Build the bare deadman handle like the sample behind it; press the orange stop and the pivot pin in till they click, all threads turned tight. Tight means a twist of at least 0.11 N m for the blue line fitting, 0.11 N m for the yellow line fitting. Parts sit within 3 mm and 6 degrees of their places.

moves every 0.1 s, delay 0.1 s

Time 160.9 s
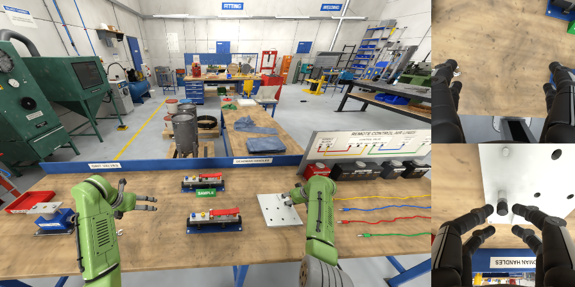C532 R598668371494591542401500486025t519479647i518521646m482521646r482479646e566624277 L414645344507592538598486516126t518574647i518426647m482426647r482574647e437629261

Rt500505500i500496500m500496500
Rt500505500i500496500m500496500r500505500
Rt500504500i500496500m500496500r500505500
Ri500496500m500496500
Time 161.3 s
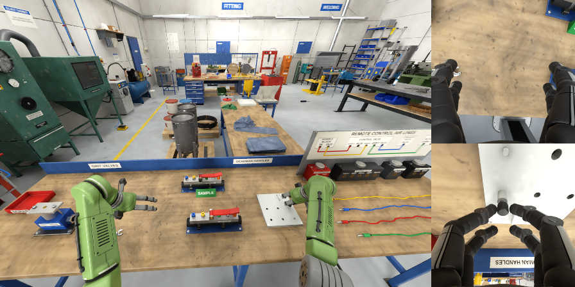C532 R598668371494591542401500486016t519485647i518517646m482517646r482484646e566624277 L414645344507592538598486516126t518574647i518426647m482426647r482574647e437629261

Rt500503499i500497499m500497499r500503499
Rt500507497i500491496m500492496r500508496
Rt500511495i500485493m500487494r500513494
Rt500511495i500485494m500488495r500512495
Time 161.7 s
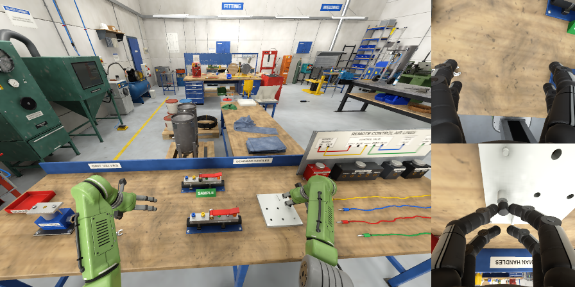C532 R598668371494591542401500486012t519487647i518515646m482512645r482489645e566624277 L414645344507592538598486516126t518574647i518426647m482426647r482574647e437629261

Rt500512495i500484494
hold
R499497499
R499490499
